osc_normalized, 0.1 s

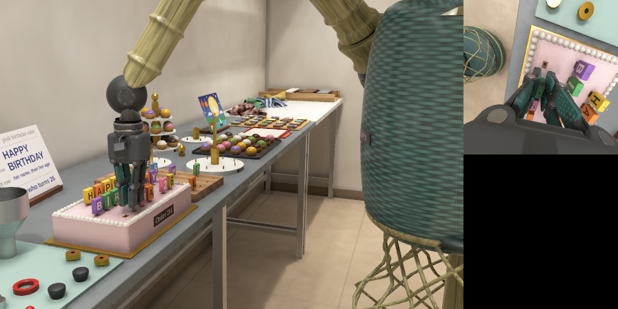R 712 -54 103, 1 0 -100, 92 -40 1, 11. Base. Camera 542 973 447, -5 -97 -23, -100 6 0

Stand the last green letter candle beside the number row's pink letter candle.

[0.001, 0.001, -0.002, 0.000, 0.000, 0.000, 0.99, 0.000, 0.000, 0.000]
